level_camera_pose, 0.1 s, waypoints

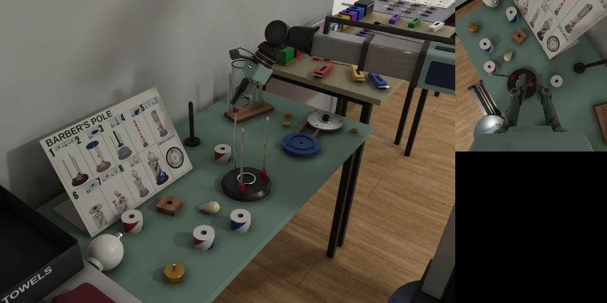R 31 612 1159, -51 83 -22, -39 0 92, 16. Base. Camera 893, 0 56 83, 100 0 0
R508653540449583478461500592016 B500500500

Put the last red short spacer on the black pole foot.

R508655540449583478461500592009 B501500500
